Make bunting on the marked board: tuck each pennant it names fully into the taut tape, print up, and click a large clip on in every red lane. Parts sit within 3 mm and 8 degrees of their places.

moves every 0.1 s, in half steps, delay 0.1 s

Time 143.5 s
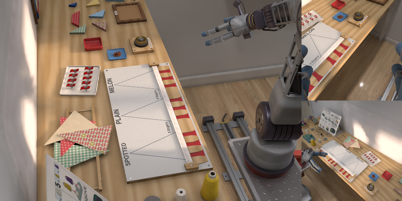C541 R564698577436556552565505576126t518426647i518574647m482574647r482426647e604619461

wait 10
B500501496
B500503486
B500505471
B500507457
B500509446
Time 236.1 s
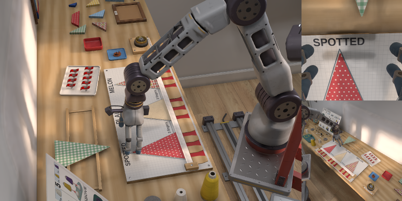C541 R480748492486599497480500598107t518439647i518562647m482562647r482438647e562628502

R446498594498502514500t500505500i500489500m500489500r500511500
R447500597497504516500t500505500i500489500m500489500r500511500
R447500597498504519500t500506500i500489500m500489500r500511500
R445498596498504519500t500507500i500489500m500489500r500511500
R447498597498504519500t500508500i500489500m500489500r500511500
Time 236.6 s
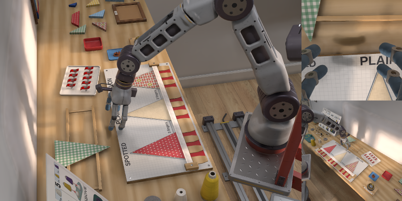C541 R465748517472596495483501599082t518448647i518546647m482546647r482454647e557631513

R447500597499504521500t500508500i500488500m500489500r500511500
R447500597498504523500t500508500i500488500m500488500r500512500
R445500596499504521500t500508500i500488500m500488500r500512500
R447500597499504521500t500508500i500488500m500488500r500512500
R448500595499504521500t500509500i500488500m500488500r500512500
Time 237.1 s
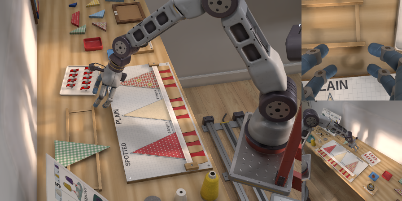C541 R450747543454588494486500599052t518461647i518529647m482529647r482471647e552636525

R447500597499504521500t500510500i500494500m500494500r500506500
R445500596497504521500t500511500i500495500m500494500r500505500
R447500597498504519500t500512500
R446500594499504517500t500502499i500497499m500497499r500503499
R446500594500504518500t500506498i500489497m500490497r500511497
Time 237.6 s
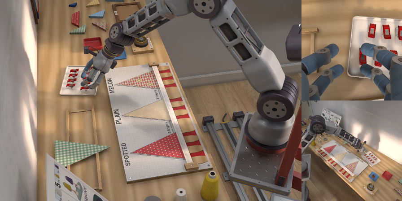C541 R435747569439579493490500599029t518476647i518521647m482520647r482479647e544645539

R445502596499504517500t500503500i500499500m500500499r500501500
R445502596499502515500t500504499i500496499m500496499r500504499
R447502592499502511500t500510497i500490496m500490496r500510496
R451504585t500502500i500504501m500503501r500497501
R462506566
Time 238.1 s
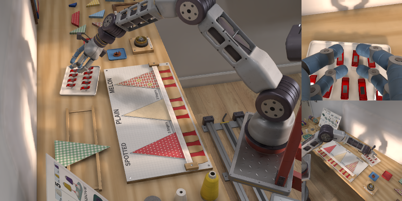C541 R422747591431572494492501600013t518483645i518511644m482512644r482488644e538657551

R476504542
R489500519i500504501
Rr500498500
hold
hold
hold
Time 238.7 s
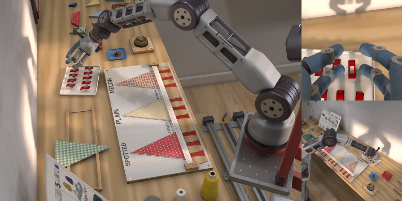C541 R417748599431572494492500600023t518481646i518520647m482520646r482480647e534666556

R498498499
hold
Re503502499
Re503504499
Re504506497
Re504506497
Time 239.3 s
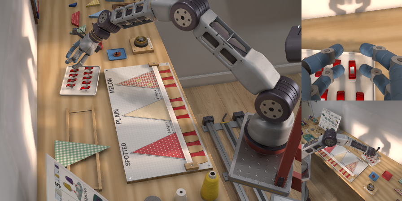C541 R417748599431572494492500600023t518481646i518520647m482520646r482480647e534667556

Re504510497
Re505510498
Re506512496
Re506514496
R499500502e506518496
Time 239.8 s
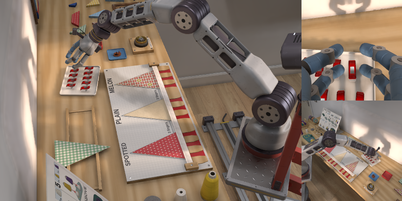C541 R417748599431572494492500600023t518481646i518520647m482520646r482480647e535670555

Re506518496
Re507518495
R500500500499500502500e507520495
Re507524495
R500498500e507526495
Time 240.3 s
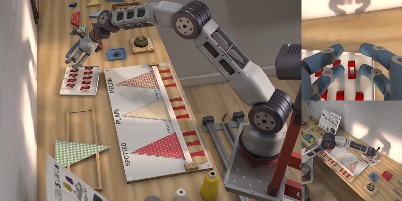C541 R417748599430571494492500600023t518481646i518520647m482520646r482480647e536674554

Re505528494
Re505530494
Re504532495
R498500499e504534495
Re504534495
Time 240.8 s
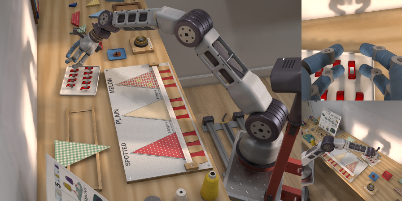C541 R417747599430571494492500600023t518481646i518520647m482520646r482480647e538682553

Re504536495
R499498502e506538496
Re504540497
Re504540497
Re504542497
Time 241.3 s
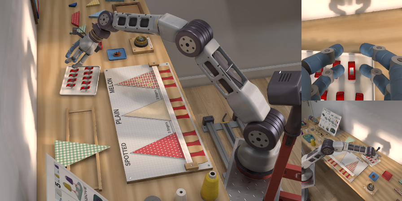C541 R417747599430571494492500600023t518481646i518520647m482520646r482480647e540692552

Re503544499
Re501546498
Re500548500
Re500550500
Re497554501
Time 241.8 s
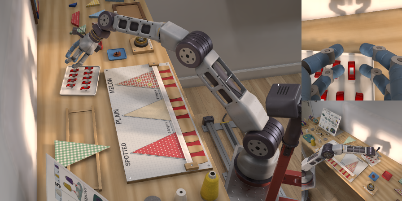C541 R417747599430571494492500600023t518481646i518520647m482520646r482480647e540704552

Re496550503
R497502501e496544503
Re496536503
R500502500e497532501
Re499528502
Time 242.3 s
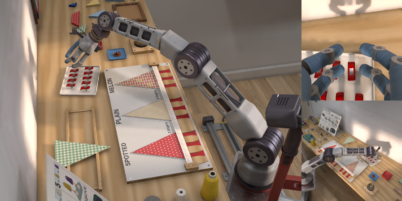C541 R417747599430571494492500600023t518481646i518520647m482520646r482480647e539716553

Re497522501
hold
R500502500e500510500
hold
hold
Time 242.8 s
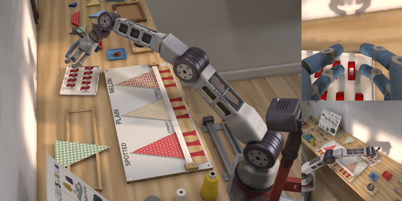C541 R417748599430571494492500600023t518481646i518520647m482520646r482480647e539722553

R500498500
hold
hold
R500508500t500501500i500498500m500499500r500502500
R501516498t500504500i500495500m500496500r500505500
R501526498i500495500r500505500
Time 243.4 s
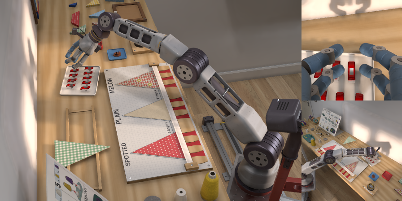C541 R417749599430571494492500600022t518481646i518519647m482519646r482481647e539721553

R503532499t500504500i500495500m500495500r500505500
R503530499t500504500i500495500m500495500r500505500
R503520499t500504500i500495500m500495500r500505500
R501510498t500504500i500495500m500495500r500505500
R500504500t500504500i500494500m500495500r500505500
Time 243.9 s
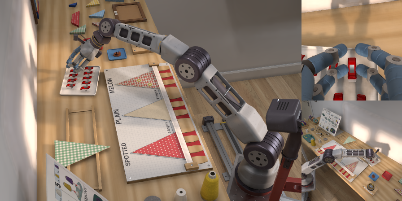C541 R417755599430571494492500600010t518487646i518512647m482513646r482487647e541719552

Rt500504501i500494500m500501500r500500499
Rt500504501i500494500m500501500
Rt500505500r500500499
Rt500502499i500496498m500495499r500505499
R500498500t500505497i500491495m500489496r500511497
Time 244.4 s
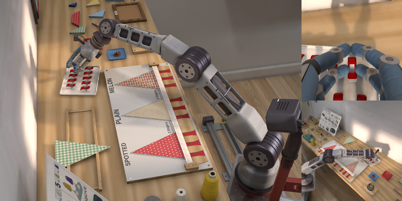C541 R417755599430571494492500600000t518492647i518506648m482513647r482488646e541719552

R500488500t500502498i500495497m500493498r500507498
R504474500502498501500t500504498i500495498m500494498r500506498
R529458500i500495498
R559448502500498500500
R586460501
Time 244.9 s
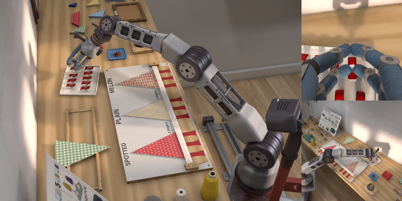C541 R420750599430571494491500600000t518492646i518505647m482509646r482491646e542717552

R600482499500496500500t500503499i500495498
R608494501500496500500
R608500501501496498500
R608500501501496498500
R608500501499494497500i500496498
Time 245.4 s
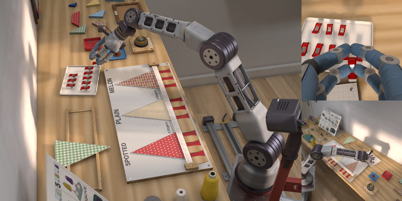C541 R446745599430571492489499599000t518492647i518505646m482509646r482491646e564699545

R608502501
R608502501498496499500t500503498
R608500501500494500500
R608500501501494498500
R606500500501496498500
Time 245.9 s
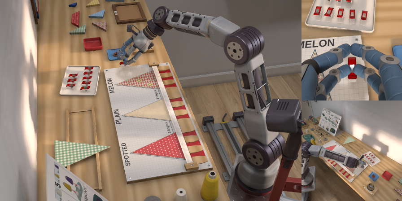C541 R475745599430571489484499599000t518492646i518505646m482509646r482491646e582688538

R606500500499496497500t500502499
R607500502499496497500
R607502502500496500500
R602508500500496500500
R590514501
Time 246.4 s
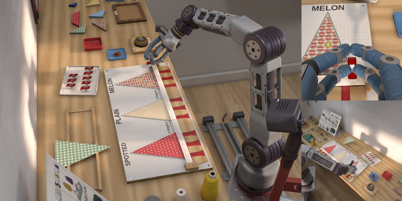C541 R504745600431571487481499598000t518492646i518505646m482509646r482491646e597683529

R564518500
R538518500
R517510501
hold
R500500500
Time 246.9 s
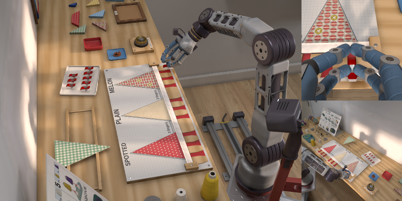C541 R519749600431571486480499598000t518492646i518505646m482509646r482491646e602682526

hold
R503502499
R513510502
R523518502
R523520502
R513518502
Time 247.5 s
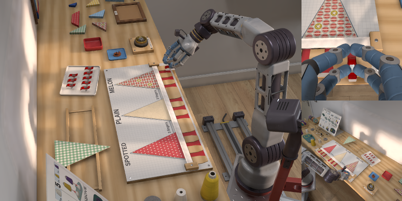C541 R522751600431571486480499598000t518492646i518505646m482509646r482491646e602682525

R498512499
R486506498
R471504495
R460502492
R456502490
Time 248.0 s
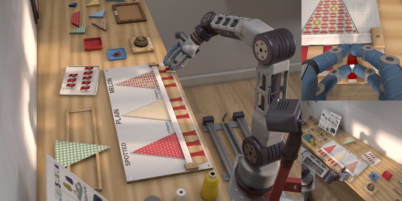C541 R521753600431571487480499598000t518492646i518505646m482509646r482491646e602682526

R460502492
R468502493
R476502495i500497498
R486502498
hold
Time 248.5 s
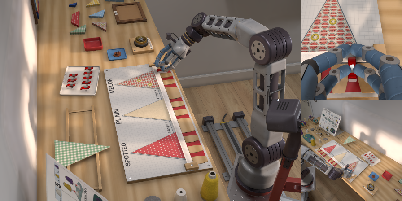C541 R512753598431571486480499598000t518492646i518505646m482509646r482491646e599683527

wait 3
R498500499t500500499i500500499m500498499r500502499
R498498499t500495500i500506501m500502500r500498500
R500496500t500492500i500510501m500505500r500495500
R504494502t500493501r500494501
R508490502
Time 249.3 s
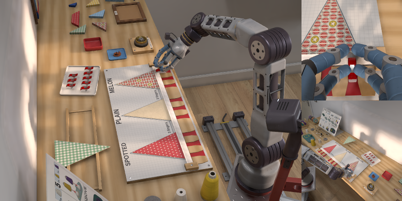C541 R511753598431571486480499598006t518488646i518510646m482511646r482490646e599683527

R520494505t500499500r500498500
R530500508
R528502507t500501500
R521502503i500499500
R512502503
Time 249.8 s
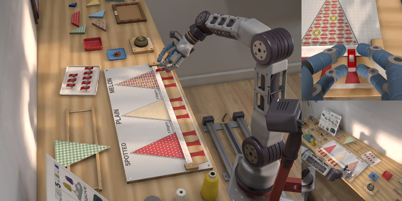C541 R517752599431571486480499598015t518485646i518515647m482514646r482486646e601682526

hold
hold
hold
R499502497t500503500i500496500m500497500r500503500
R498506499t500505500i500495500m500496500r500504500
R498510499i500495500m500496500r500504500
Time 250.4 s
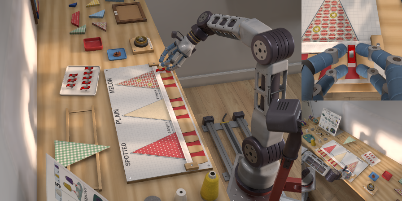C541 R518752599431571486480499598010t518487646i518513647m482513646r482487646e601682526

R500512500t500505500i500495500m500496500r500504500
R496508498t500505500i500495500m500496500r500504500
R492504498i500495500m500496500r500504500
R489500499t500504500m500495500r500505500
R489500499t500502499i500496498m500498499r500502499
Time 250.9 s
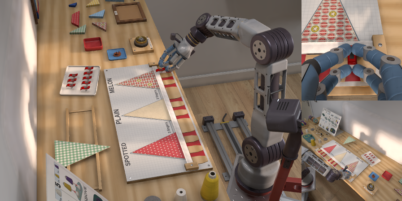C541 R516754599431571486480499598000t518493647i518507647m482508647r482492646e601682527

R490500497t500505498i500492497m500494498r500506498
R490500497
R490500497
R488502497
R484502497
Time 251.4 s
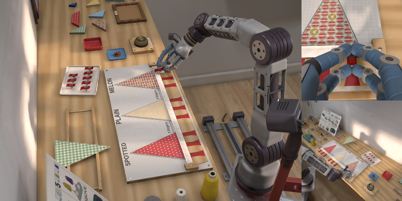C541 R515754599431572487480499598000t518494647i518506647m482506646r482494646e600683527

R480500495
R500500500t500504498i500494497m500496498
Rr500504498
R498500499r500504498
hold
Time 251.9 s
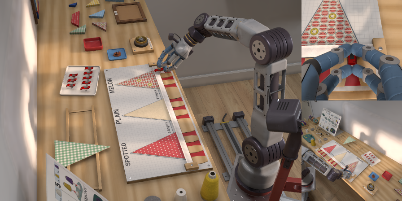C541 R515754599431571486480499598000t518494647i518506647m482506646r482494646e600683527

R496500498500500500500
hold
R503496499t500502499i500496498m500497499r500502499
R513488502t500495499i500504499m500504500r500496500
R505476503t500488500i500512500m500511501r500489501
R476462500t500486500i500515500m500514501r500486501
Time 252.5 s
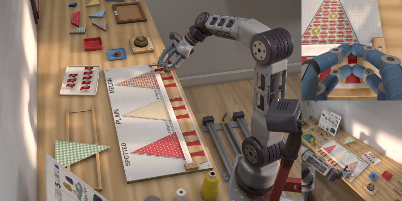C541 R516752599431572486480499598000t518491646i518507646m482508646r482492646e600682527

R442462497500502500500r500489501
R415480493498506499500m500506500
R398494491498508499500t500499500
R392500489501508498500
R392500490501508498500i500499500
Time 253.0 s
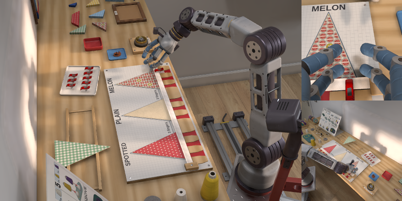C541 R496746597432572489484500599026t518479646i518521647m482520647r482480647e595684529

R392500490500510500500t500501500
R393500491500510500500
R394498489500510500500
R394500489501512498500
R394500489501512498500
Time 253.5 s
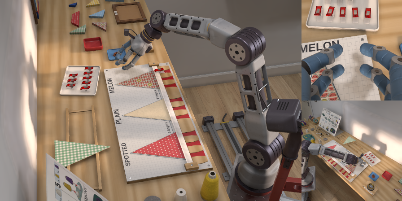C541 R468746594433574495492501600025t518480646i518520647m482520647r482480647e581688535

R392498490500510500500
R393500491500508500500
R393500491500508500500
R393500491500508500500
R394502489502506501500
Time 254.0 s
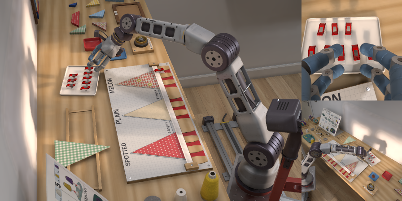C541 R436746592434575501502501600024t518480646i518520647m482520647r482480647e557700541

R401506490502504501500
R417506493
R442506497
R466502497
hold
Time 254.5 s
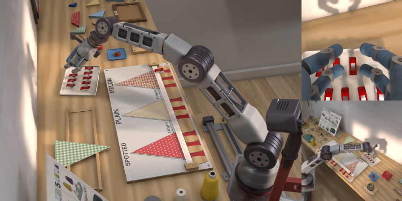C541 R417748590434575502504500600024t518480646i518520647m482520647r482480647e541715545

hold
hold
hold
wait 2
R501500503
hold
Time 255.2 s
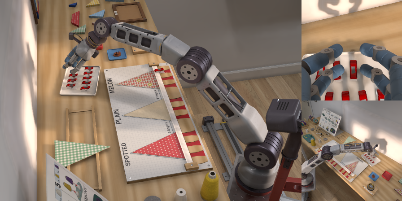C541 R417748590434575502504500600024t518480646i518520647m482520647r482480647e541715545

hold
hold
R500506500t500503500i500497500m500497500r500504500
R500514500t500505500i500495500m500495500r500506500
R500526500500502500500i500495500
R500532500t500505500i500495500m500495500r500506500
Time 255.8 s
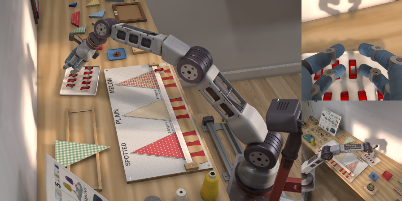C541 R417750590434575503504500600018t518483646i518517647m482517647r482483647e541715545

R500528500t500505500i500495500m500495500r500506500
R500518500t500505500i500495500m500495500r500506500
R500510500t500505500i500495500m500495500r500506500
Rt500505500i500495500m500495500r500506499
Rt500505500i500495500m500495500r500501499
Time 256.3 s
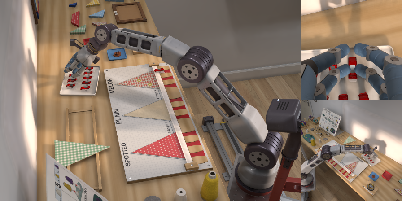C541 R417755590434575503505500600002t518491646i518510647m482511647r482491647e542714544

Rt500505500i500495500m500494500
Rt500501500i500498499m500497499r500502499
Rt500504497i500492496m500492496r500510496
Rt500503498i500494497m500495497r500509498
R500498500i500495498
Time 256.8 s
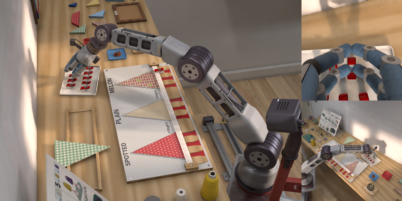C541 R417755590434575503505500600000t518494646i518506646m482509647r482491647e542714544

R502484501
R511468501r500507497
R536452499500498500500
R567452499500496500500
R591466499500494500500
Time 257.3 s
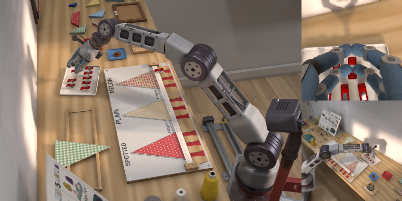C541 R425746590434575502503500600000t518494646i518507646m482510647r482492647e548708543

R606486497500494500500
R611496495500492500500
R613498496500492500500
R610500497499490497500
R610500497499490497500
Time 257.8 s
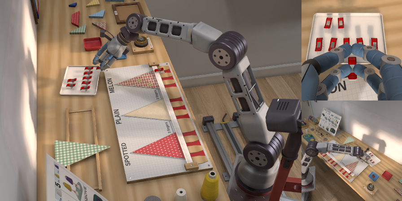C541 R451744589433574498497500600000t518494646i518507646m482510647r482492647e567694537

R609500499499490497500t500502499i500496498
R610500497500490500500
R610502497500490500500
R610500497501490498500
R610500497499490497500
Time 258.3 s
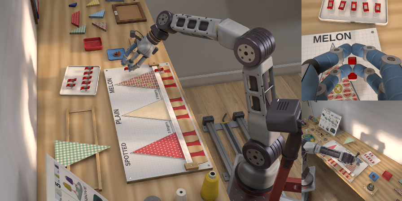C541 R483745588433574492487499599000t518494646i518506646m482510647r482492647e591684528

R610500497499490497500
R608500496499492497500
R607502498501494498500
R603508498500494500500
R590514497
